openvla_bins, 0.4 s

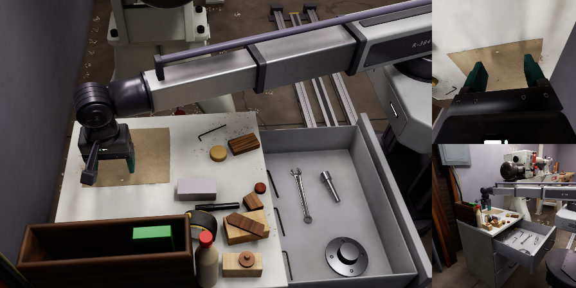R -226 45 883, 0 63 77, -100 6 -5, 70. Base. Camera 1383, 0 -63 -77

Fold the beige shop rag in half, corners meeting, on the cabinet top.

128 128 128 128 128 128 190 128 81 128
